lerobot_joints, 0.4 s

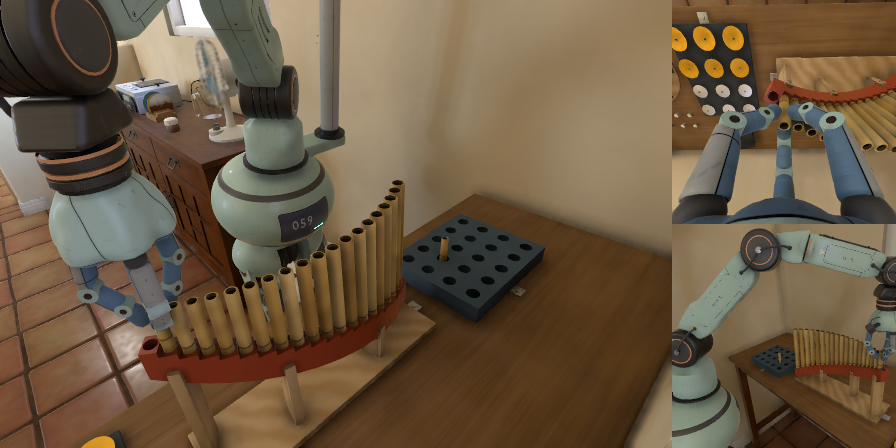R joints 43 37 68 5 71 -107, 436 -408 256, -2 0 -100, 47 88 0, 7, tips 0 -12 146, 10 6 146, -10 6 146. Torso joints 287. Base. Camera 780 -421 520, -69 50 -52, 62 79 -7
{"j1.pos": 43.1, "j2.pos": 36.6, "j3.pos": 67.6, "j4.pos": 4.7, "j5.pos": 71.5, "j6.pos": -106.6, "grip.pos": 5, "thumb_x.pos": 0.0, "thumb_y.pos": -11.6, "thumb_z.pos": 146.1, "index_x.pos": 10.1, "index_y.pos": 6.2, "index_z.pos": 146.2, "middle_x.pos": -9.9, "middle_y.pos": 5.9, "middle_z.pos": 145.6, "t1.pos": 286.7, "forward.pos": 0.0, "left.pos": 0.0, "turn_left.pos": 0.0}

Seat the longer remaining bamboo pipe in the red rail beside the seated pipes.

{"j1.pos": 43.0, "j2.pos": 37.0, "j3.pos": 68.6, "j4.pos": 4.7, "j5.pos": 70.0, "j6.pos": -106.6, "grip.pos": 0, "thumb_x.pos": 0.0, "thumb_y.pos": 5.1, "thumb_z.pos": 137.1, "index_x.pos": -10.9, "index_y.pos": -6.5, "index_z.pos": 131.5, "middle_x.pos": 8.9, "middle_y.pos": -4.6, "middle_z.pos": 133.5, "t1.pos": 286.7, "forward.pos": 0.0, "left.pos": 0.0, "turn_left.pos": 0.0}
